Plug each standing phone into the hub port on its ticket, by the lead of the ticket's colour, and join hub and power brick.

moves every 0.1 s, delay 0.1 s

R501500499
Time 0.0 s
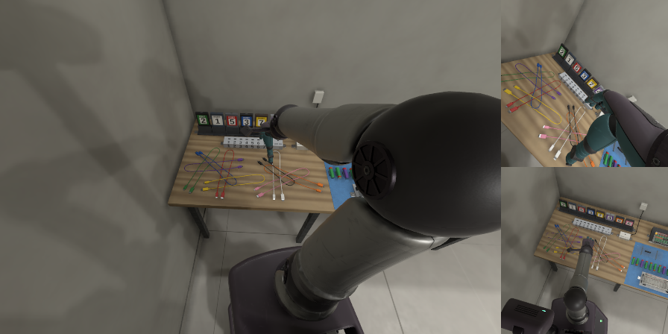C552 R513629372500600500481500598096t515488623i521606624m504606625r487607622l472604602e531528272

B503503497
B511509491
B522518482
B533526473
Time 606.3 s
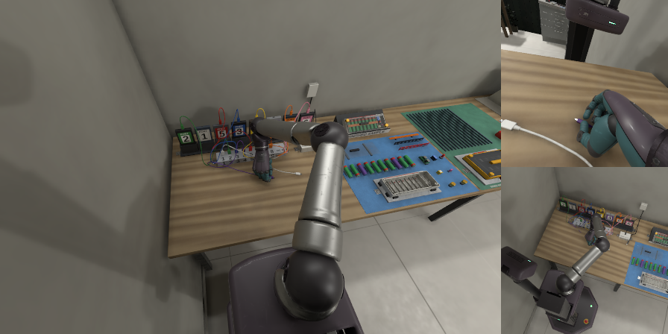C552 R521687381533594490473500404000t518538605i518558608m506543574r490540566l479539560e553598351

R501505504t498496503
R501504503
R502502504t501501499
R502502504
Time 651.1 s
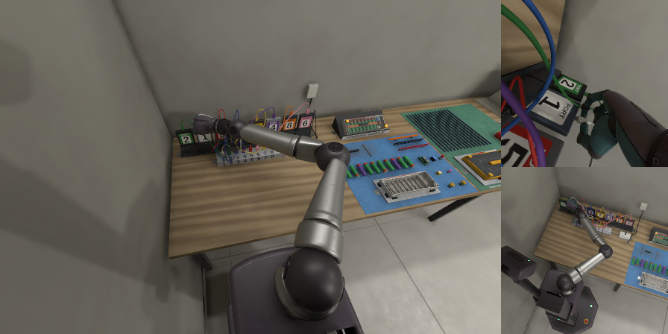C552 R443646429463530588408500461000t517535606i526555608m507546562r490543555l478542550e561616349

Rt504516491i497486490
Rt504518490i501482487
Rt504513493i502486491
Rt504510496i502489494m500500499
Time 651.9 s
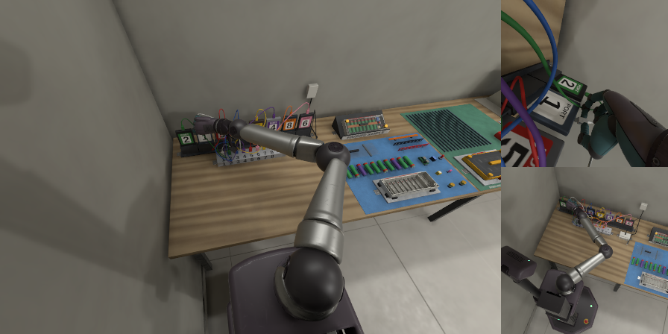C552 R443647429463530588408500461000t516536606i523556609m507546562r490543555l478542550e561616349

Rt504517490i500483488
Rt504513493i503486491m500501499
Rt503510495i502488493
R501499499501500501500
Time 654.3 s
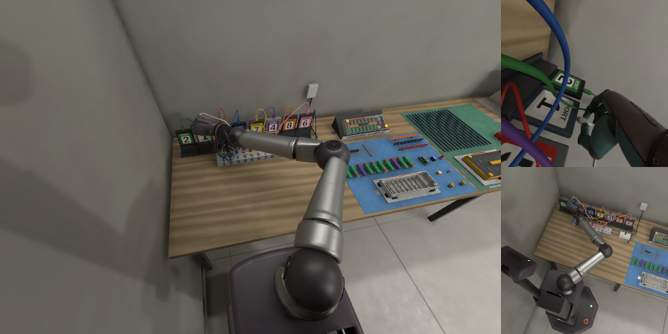C552 R443647430467522592406489469000t515535605i519556608m507545563r490543555l478542550e561616349

R500499497500500501500t504511495i502489493
R500499497500503502500t504513494i503487492
R500500497500505502500t503511495i502489493e489461504
R500500498500504502500m500499501
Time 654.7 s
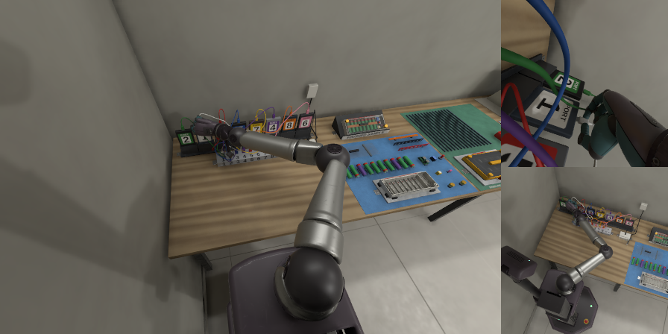C552 R443647430466522591406489468001t515535606i519556608m507546562r490543555l478542550e561617349

R501501499500501502500t504513494i501487492
R503501501500499501500t504515492i497486491
R504501501t505517491i498484489
Rt505519489i502481486
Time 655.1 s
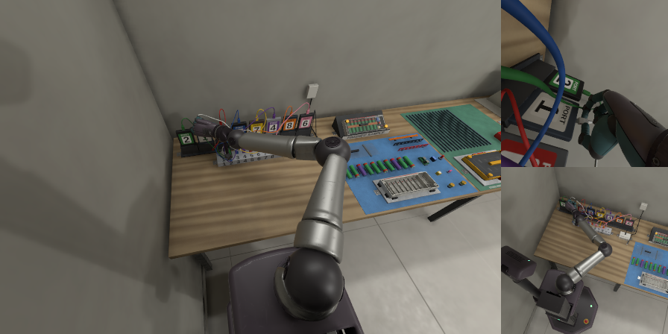C552 R443648428467522592406486469000t514536605i520556608m507545563r490543555l478542550e561613349

Ri504481487
hold
Rt506521488i504479485
Rt506522487i505478484
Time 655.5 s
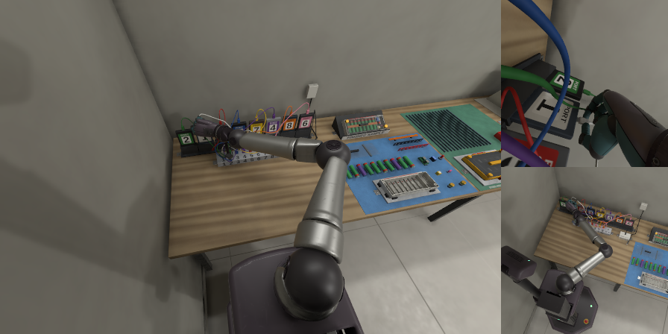C552 R443648428466522592406487468000t514536605i519556608m507545563r490543555l478542550e562615349

hold
hold
R499500498500502501500
R499500498500504502500e488472503
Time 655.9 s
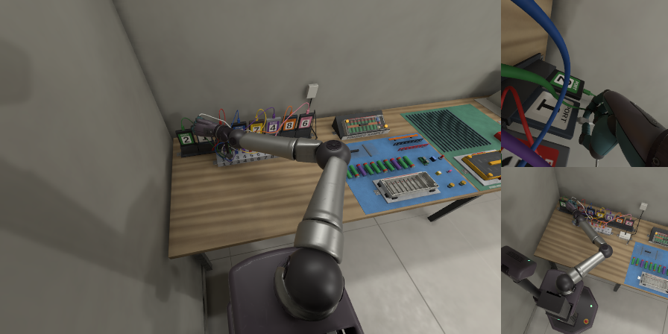C552 R443648428466522592406487469000t514536605i519556608m507545563r490543555l478542550e562615349

R499500498500502502500
R497500496500498502500e501511500
R489499491499492502500t507520488i505480485
R491498492500491501500i504479485e509603486
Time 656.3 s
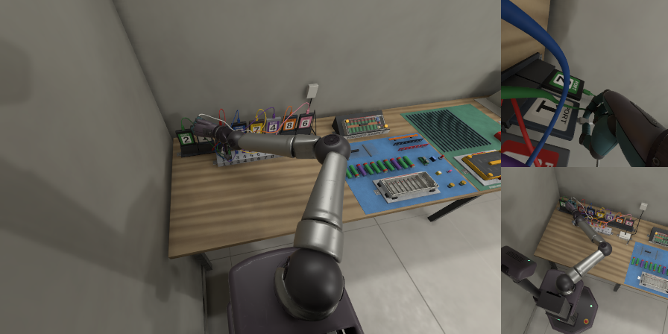C552 R443648428468521592406485470000t513536605i519556608m507545563r490543555l478542550e560611350

R499497496500493501500t508521487i505479484e506600483
R503498499501500502500t509522487e505536493
R511501505501507501500e502467504
R509502504500510500500t508519490i504482487e497436510
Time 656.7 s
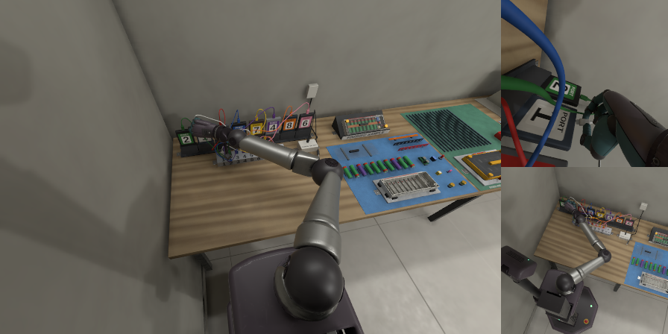C552 R440647428461522590408483464000t512536605i519555608m507545563r490543555l478542550e562634347

R509502505500509500500t508518490i504483488e496447509
R506502503500503500500t508520488i504481486e499486502
R505503502500499500500t508522486i505479484e504517497
R504503502
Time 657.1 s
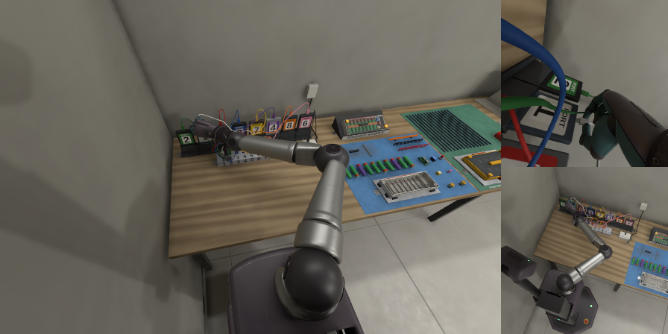C552 R442648427467521592406483470000t513536605i519555608m507545563r490543555l478542550e562619349

hold
R502503501500499499500t507522487
R502503500
hold
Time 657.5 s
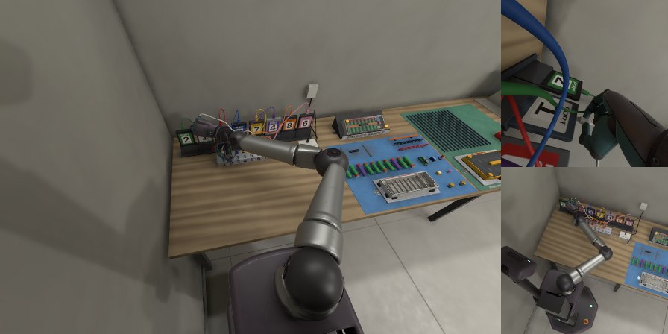C552 R443648428465521592407483469000t514537605i519556608m507545563r490543555l478542550e563624348

hold
R501501500
R501500500
R500499500502498501500
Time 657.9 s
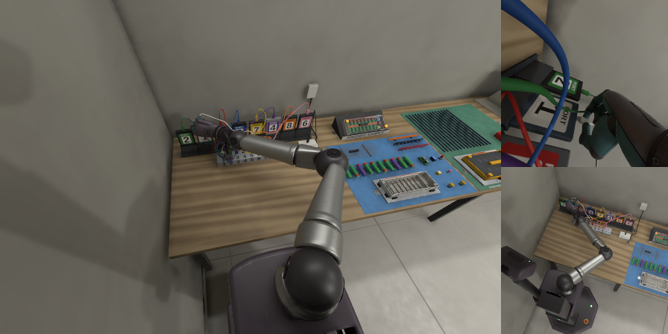C552 R443648428465521591407483469000t514537605i518556609m507545563r490543555l478542550e563624348

R501498500504498502500
R501497500505497503500
R503497502506498502500
R504498502t506520488i504480485
